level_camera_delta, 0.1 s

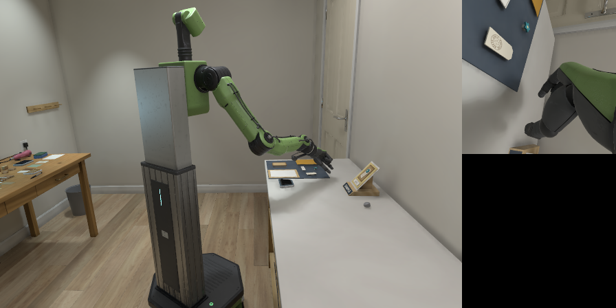R 489 503 1419, 61 71 -36, 48 3 88, 35, tips 15 12 124, 15 82 126, 6 44 74, -10 40 66. Base. Camera 561, -1 27 96, 100 4 0

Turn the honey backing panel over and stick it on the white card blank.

R508502541497489496501t500500500i500500500m500499499r500500500 B500500500
